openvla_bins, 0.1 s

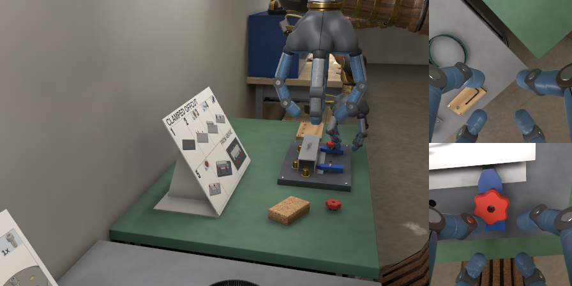R 468 -2 1559, 2 94 33, 91 -15 38, 59, tips 0 -38 178, 41 0 179, 0 41 179, -41 0 179. L 194 -62 825, 1 94 33, 28 -32 91, 60, tips 0 40 179, 40 0 179, 0 -40 179, -39 0 179. Base. Camera 1397, -1 -94 -33

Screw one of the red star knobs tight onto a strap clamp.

122 127 131 128 128 128 87 128 126 128 128 128 128 128 128 128 128 128 128 128 128 128 128 128 128 78 128 128 128 128 128 128 128 128 128 128 128 128 128 128 128
